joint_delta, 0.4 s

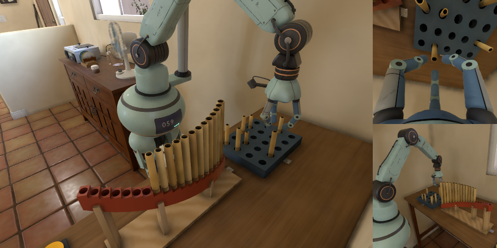R joints -13 30 94 -2 50 -63, 503 121 164, -1 0 -100, 22 98 0, 34, tips 0 -25 147, 21 13 147, -22 13 147. Torso joints 287. Base. Camera 780 -421 520, -69 50 -52, 62 79 -7

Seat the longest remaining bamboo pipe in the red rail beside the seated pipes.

R501506502501491499501t500500500i500500500m500500500
